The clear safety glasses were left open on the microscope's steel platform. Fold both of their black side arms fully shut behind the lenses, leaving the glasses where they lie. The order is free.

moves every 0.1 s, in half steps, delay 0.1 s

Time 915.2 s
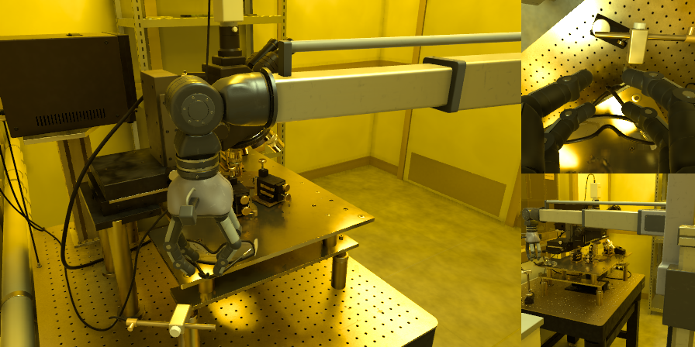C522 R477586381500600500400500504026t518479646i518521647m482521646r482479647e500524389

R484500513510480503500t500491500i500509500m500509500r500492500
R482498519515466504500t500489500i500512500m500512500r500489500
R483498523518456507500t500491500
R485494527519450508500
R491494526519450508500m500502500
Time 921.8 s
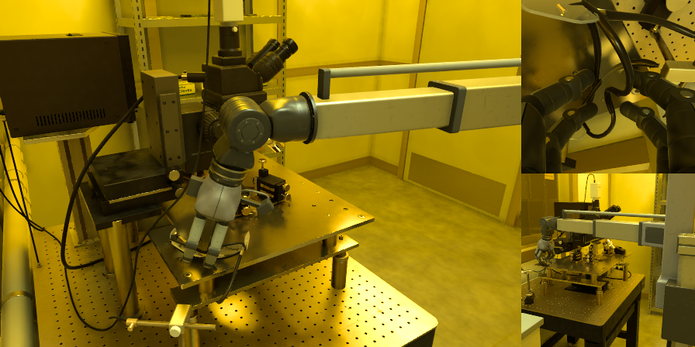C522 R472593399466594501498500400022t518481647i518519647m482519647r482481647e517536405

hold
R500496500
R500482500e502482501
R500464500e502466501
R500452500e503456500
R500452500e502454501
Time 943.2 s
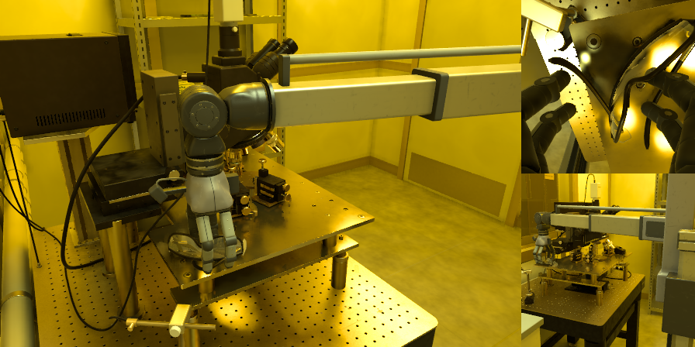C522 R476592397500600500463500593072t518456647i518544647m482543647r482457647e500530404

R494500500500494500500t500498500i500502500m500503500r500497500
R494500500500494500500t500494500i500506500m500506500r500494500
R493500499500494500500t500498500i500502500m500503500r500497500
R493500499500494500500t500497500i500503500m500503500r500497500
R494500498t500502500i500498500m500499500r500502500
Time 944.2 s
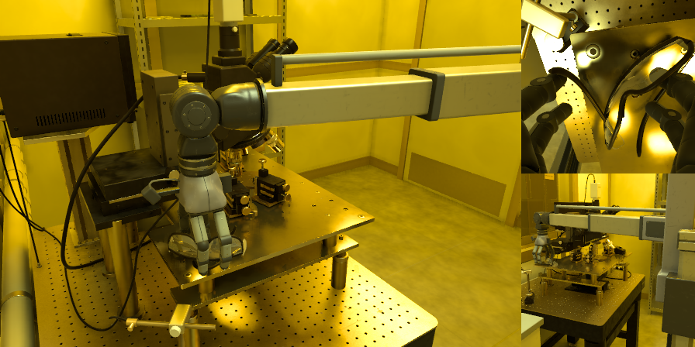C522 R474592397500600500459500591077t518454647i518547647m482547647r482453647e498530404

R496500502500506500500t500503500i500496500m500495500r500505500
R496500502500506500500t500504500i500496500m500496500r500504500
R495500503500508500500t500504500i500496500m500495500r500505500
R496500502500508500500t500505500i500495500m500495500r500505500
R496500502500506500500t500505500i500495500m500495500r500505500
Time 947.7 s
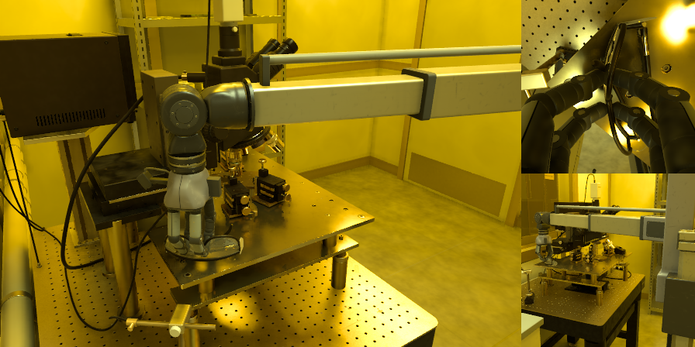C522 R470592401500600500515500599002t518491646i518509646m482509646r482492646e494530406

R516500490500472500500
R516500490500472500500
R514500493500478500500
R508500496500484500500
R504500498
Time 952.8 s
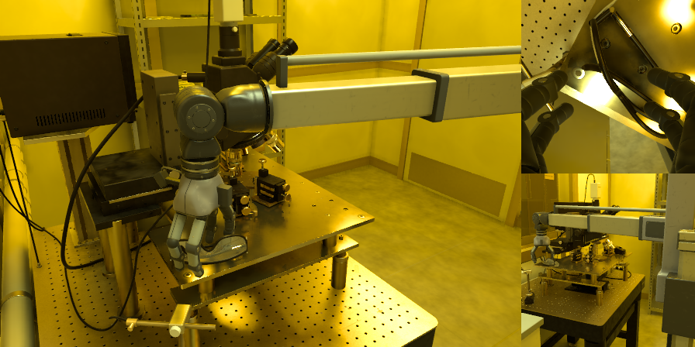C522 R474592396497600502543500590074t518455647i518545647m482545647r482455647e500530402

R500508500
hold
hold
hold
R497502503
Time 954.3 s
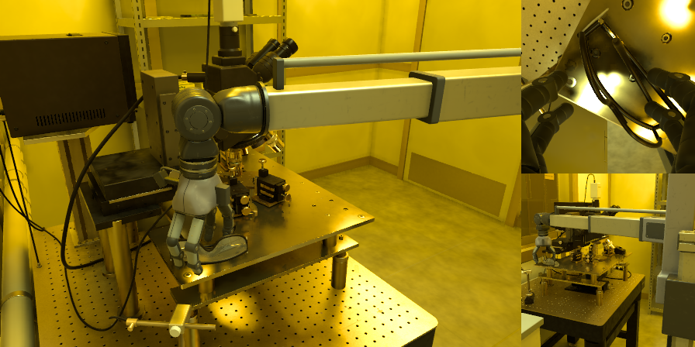C522 R473593399498600502543499590073t518455647i518545647m482545647r482455647e498531404

Rm500502501
hold
Rm500503501
R496502505m500504501
R496492505e504490508
R497478503m500505500e505476507
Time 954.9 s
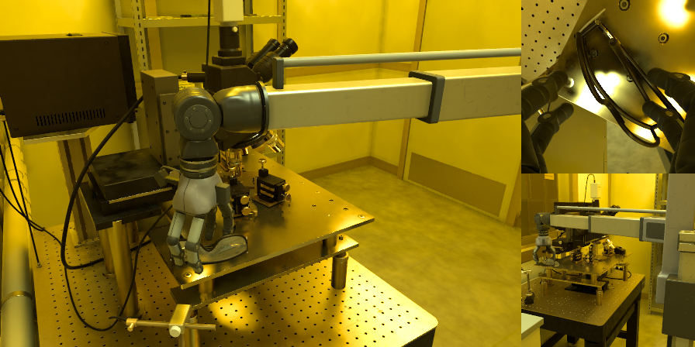C522 R473592400498600503543499590073t518455647i518545647m482545648r482455647e498531405

R499464502m500502500e506462505
R502462501m500499499e503464503
R500476500m500498499e503476503
hold
R500500500
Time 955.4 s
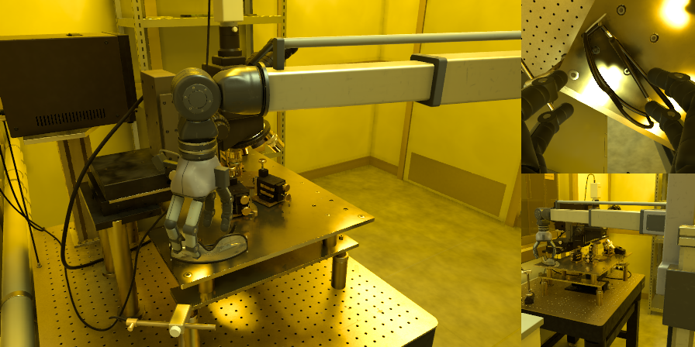C522 R473585400497600502543500590073t518455647i518545647m482545647r482455647e499524405

hold
hold
hold
R500498500503500505500t500494500i500506500m500505500r500494500
R504498498505500512500t500489500i500512500m500511500r500488500
R510496495509500521500t500484500i500516500m500516500r500484500
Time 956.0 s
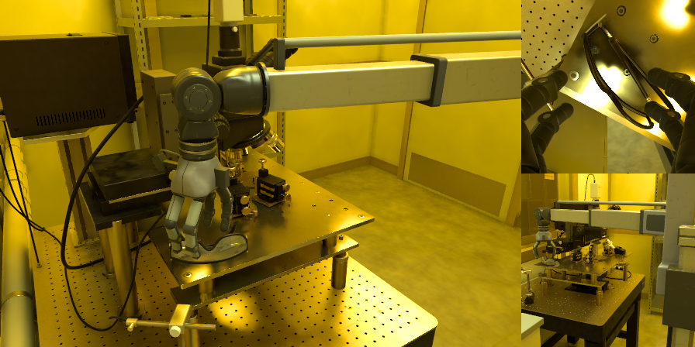C522 R473585400494600503543500590079t518452647i518547647m482547647r482453647e501524404

R512492495511500525500t500487500i500514499m500514500r500487500
R518488491512500526500m500508500
R522484490514500527500
R527480486514500527500i500501500
R533478483514500527500
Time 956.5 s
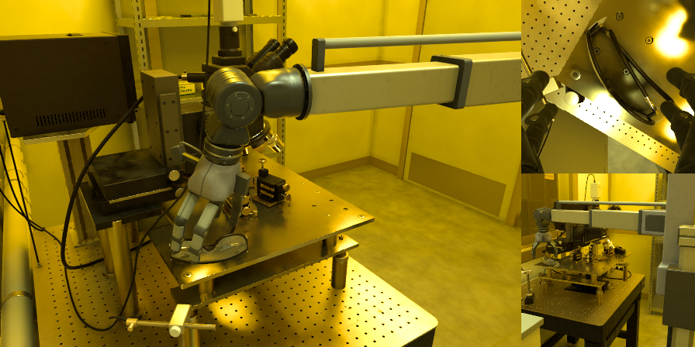C522 R476583398472595514543499590110t518437647i518563646m482563647r482438647e519524396

R538476483514500527500
R542472481514500527500
R545470478514500527500
R548468475512500526500
R542472481510500522500
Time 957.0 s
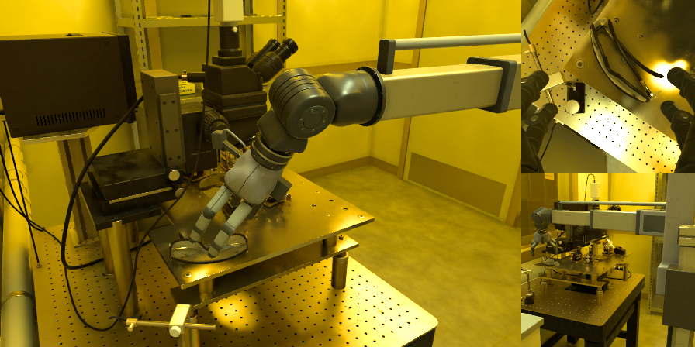C522 R486575393450583525543498590110t518437647i518563647m482563647r482438647e542524386

R531478485508500515500
R516488493504500508500
hold
hold
hold
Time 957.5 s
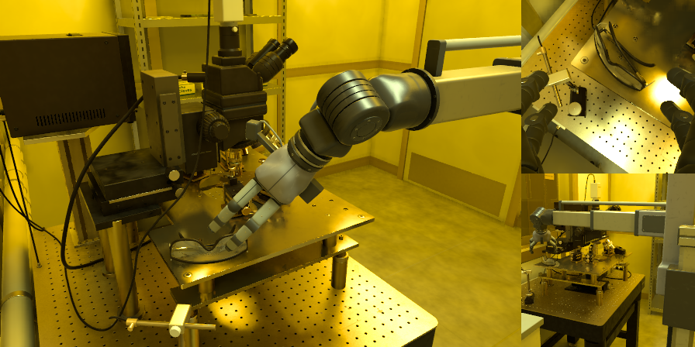C522 R492571390442576529543499590110t518437647i518563647m482563647r482438647e550524383

hold
R500500500
hold
hold
hold
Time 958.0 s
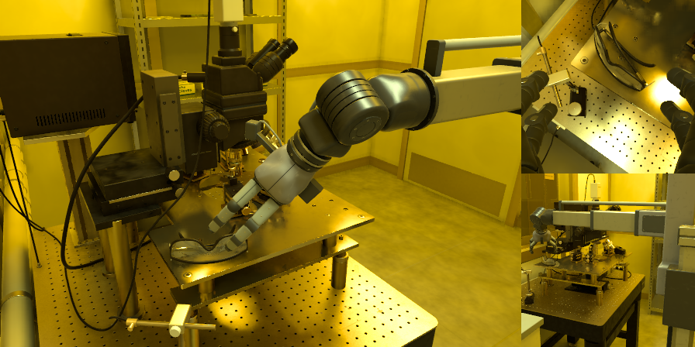C522 R492571391442576529543499590110t518437647i518563647m482563647r482438647e550524383

hold
hold
hold
hold
hold
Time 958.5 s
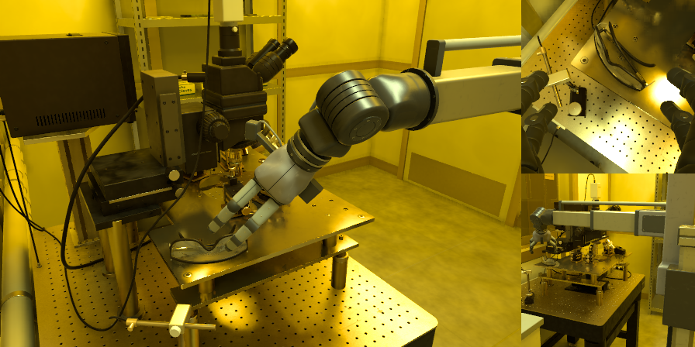C522 R492571391442576529543499590110t518437647i518563647m482563647r482438647e550524383

done
